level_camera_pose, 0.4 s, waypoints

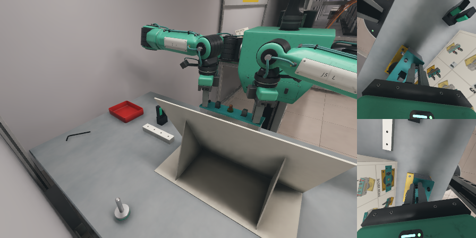R 99 323 603, 0 100 1, 27 -1 96, 9. L 255 322 484, 0 100 0, -18 0 -98, 9. Base. Camera 474, -1 55 83, 100 2 0
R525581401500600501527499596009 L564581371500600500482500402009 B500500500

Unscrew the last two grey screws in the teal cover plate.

R525581401500600500440499580000 L564580371500600500568500426000
